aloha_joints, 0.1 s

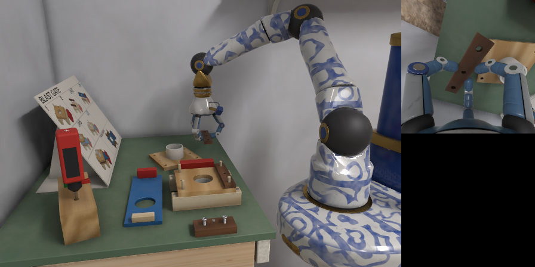R joints -70 -39 -120 100 -37 64 -19, 237 -421 902, -1 1 -100, 95 -32 -1, 31, tips 0 -28 133, 18 11 132, -18 12 132. Torso joints 462. Base. Camera 639 493 1248, -37 -87 -31, -92 40 -1
[-1.223, -0.679, -2.096, 1.753, -0.647, 1.115, -0.328, 0.22, 0.000, -0.028, 0.133, 0.018, 0.011, 0.132, -0.018, 0.012, 0.132, 0.462, 0.000, 0.000, 0.000]

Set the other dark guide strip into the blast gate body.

[-1.258, -0.612, -2.052, 1.833, -0.598, 1.100, -0.255, 0.11, 0.000, -0.023, 0.131, 0.018, 0.006, 0.131, -0.018, 0.008, 0.132, 0.462, 0.000, 0.000, 0.000]
